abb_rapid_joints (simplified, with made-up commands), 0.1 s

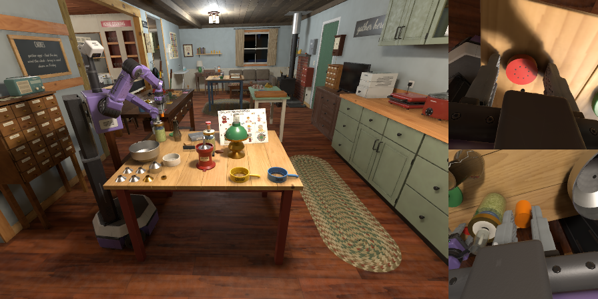R joints 151 20 39 110 -17 -74 114, 440 -107 308, 0 -1 -100, -70 -71 1, 23. L joints 90 46 57 95 68 67 -98, 496 244 14, 1 1 -100, 78 -63 0, 60. Torso joints 764. Base. Camera -140 -1699 730, 54 72 -43, 79 -61 -2
T_ROB_R: MoveAbsJ [150.8,19.5,38.8,109.9,-16.7,-73.8,114.3], v10, fine, tool0;
T_ROB_R: g_MoveTo 23.0;
T_ROB_L: MoveAbsJ [90.2,46.2,57.3,94.8,67.9,67.4,-97.5], v10, fine, tool0;
T_ROB_L: g_MoveTo 59.5;
Set_torso [763.7];
Set_base [0.0,0.0,0.0];

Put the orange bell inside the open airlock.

T_ROB_R: MoveAbsJ [146.6,9.7,46.5,99.6,-11.3,-77.6,115.0], v500, fine, tool0;
T_ROB_R: g_MoveTo 20.4;
T_ROB_L: MoveAbsJ [90.2,46.2,57.3,94.8,68.0,67.5,-97.6], v10, fine, tool0;
